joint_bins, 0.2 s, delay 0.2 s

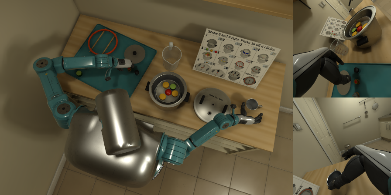R joints 4 4 37 105 -27 -45 104, 422 -603 156, 84 -29 -45, -33 -94 0, 92, tips 15 -7 124, 21 101 125, 4 100 125. L joints 73 55 -85 121 55 -50 15, 439 148 183, 16 8 -98, -56 83 -3, 27, tips 15 -18 124, 15 -75 126, 6 -44 74. Torso joints 418. Base. Camera -42 -202 1395, 27 14 -95, 32 -95 -5

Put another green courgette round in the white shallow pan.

128 128 128 128 128 128 128 247 128 128 128 128 128 128 128 128 128 121 146 132 131 117 128 149 70 128 128 128 128 128 128 128 128 128 128 128 128 128
